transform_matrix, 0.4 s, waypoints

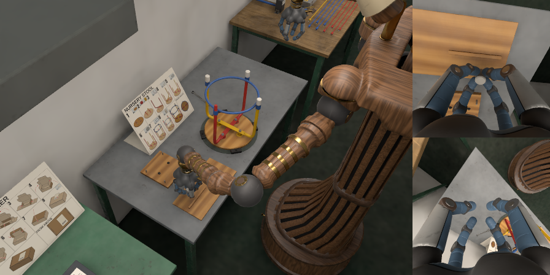R 539 -472 389, 0 0 -100, 4 100 0, 40, tips 0 -30 179, 30 0 179, 0 30 179, -30 0 179. L 557 527 64, 0 0 -100, -78 62 0, 17, tips 0 17 177, 19 1 178, 2 -20 178, -18 -2 177. Base. Camera -38 1306 1579, 35 -55 -75, -84 -54 1
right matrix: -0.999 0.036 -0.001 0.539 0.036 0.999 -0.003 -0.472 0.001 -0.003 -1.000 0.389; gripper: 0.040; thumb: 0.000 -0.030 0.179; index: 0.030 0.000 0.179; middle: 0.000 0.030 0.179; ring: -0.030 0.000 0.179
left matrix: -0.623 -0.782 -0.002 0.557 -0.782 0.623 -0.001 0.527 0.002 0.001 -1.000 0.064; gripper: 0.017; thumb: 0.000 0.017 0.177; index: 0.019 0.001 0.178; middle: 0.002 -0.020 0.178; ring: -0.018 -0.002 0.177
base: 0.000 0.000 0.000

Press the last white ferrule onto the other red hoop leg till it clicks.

right matrix: -0.999 0.036 0.000 0.539 0.036 0.999 -0.001 -0.473 0.000 -0.001 -1.000 0.389
left matrix: -0.625 -0.781 -0.004 0.568 -0.781 0.625 -0.003 0.469 0.005 0.001 -1.000 0.141; gripper: 0.002; thumb: 0.000 -0.013 0.155; index: -0.026 -0.001 0.140; middle: 0.000 0.026 0.140; ring: 0.025 0.000 0.142
